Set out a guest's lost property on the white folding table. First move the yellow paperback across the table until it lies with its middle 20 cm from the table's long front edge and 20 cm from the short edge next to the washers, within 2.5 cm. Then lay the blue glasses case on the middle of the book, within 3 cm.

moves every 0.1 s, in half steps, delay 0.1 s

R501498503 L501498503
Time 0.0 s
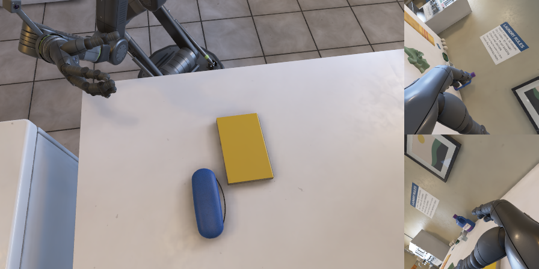C565 R456599338599484504502490400096t515488623i521606624m504606625r487607622l472604602e424669409 L557553401488485402401495513096t515512623i521394624m504394625r487393622l472396602e587609486

Rt500499499i500502499
Rt500492497i500509496m500505498r500503499
Rt498485492i500517490m500513493r500510495l499505497
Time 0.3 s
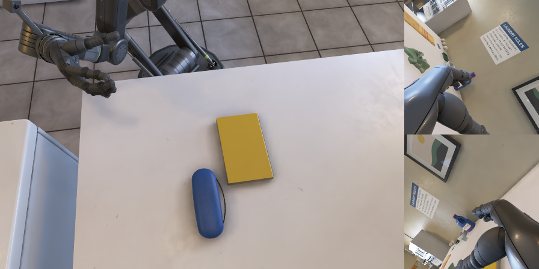C565 R456599338599484504502490400096t515488623i521606624m504606625r487607622l472604602e424669409 L557553401488485402401495513096t515512623i521394624m504394625r487393622l472396602e587609486

Rt499480487i500522484m500520486r500516490l499511492
Rt501483486i500518486m500515488r500517488l498518484
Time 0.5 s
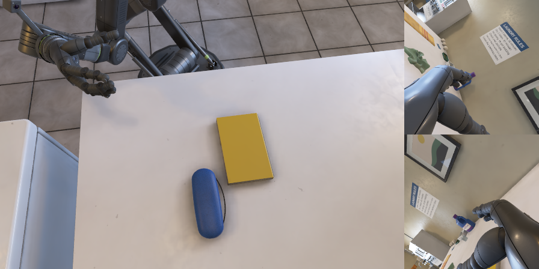C565 R456599338599484504502490400096t514478619i521615620m504614621r487613619l471607601e424669409 L557553401488485402401495513096t515512623i521394624m504394625r487393622l472396602e587609486

Rt500490491i500511490m500510491r500511491l499514487
Rt501496495i500505495m500506495r500507493
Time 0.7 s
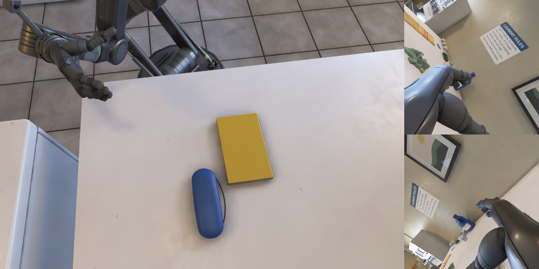C565 R456599338599484504502490400096t515466609i521627610m504625612r487624611l470618592e424669409 L557553401488485402401495513096t515512623i521394624m504394625r487393622l472396602e587609486

Rr500506495l499504495
Rm500503498l499503496
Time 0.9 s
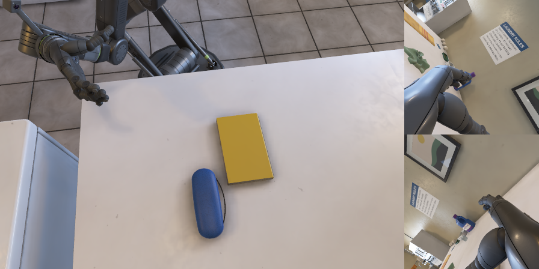C565 R456599338599484504502491400096t515464607i521630608m504629610r487627607l470622587e424669409 L557553401488485402401495513096t515512623i521394624m504394625r487393622l472396602e587609486

R502496501
R504494497499500502500
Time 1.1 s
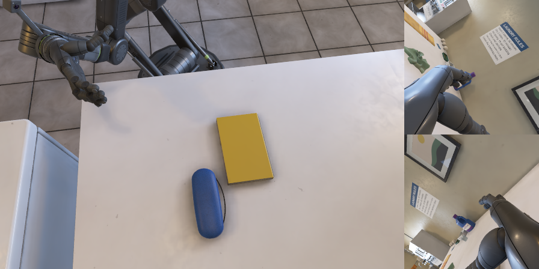C565 R456599338599484504502491400096t515464607i521630607m504630609r487631605l470623586e424669409 L557553401488485402401495513096t515512623i521394624m504394625r487393622l472396602e587609486

R508492493498500504500
R511488487497502505500e484490488
